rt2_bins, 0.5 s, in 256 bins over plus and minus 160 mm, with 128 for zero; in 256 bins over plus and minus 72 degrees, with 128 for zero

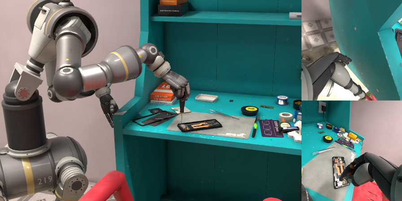R 512 -486 866, 19 14 -97, 64 -77 1, 10, tips 15 28 104, 19 55 106, 5 45 104, -8 37 47, -19 35 42. L 356 -233 728, -15 -90 -41, -48 -30 83, 81, tips 13 10 103, 18 -89 104, 3 -89 105, -11 -90 102, -24 -88 86. Camera -230 -1834 1407, 39 86 -34, 90 -43 -3

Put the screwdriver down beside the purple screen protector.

0 128 128 132 128 128 128 255 127 128 128 128 127 127 128 128 128 128 128 128 128 128 128 128 128 128 128 128 128 0 128 128 128 128 128 128 128 128 128 128 128 128 128 128 128
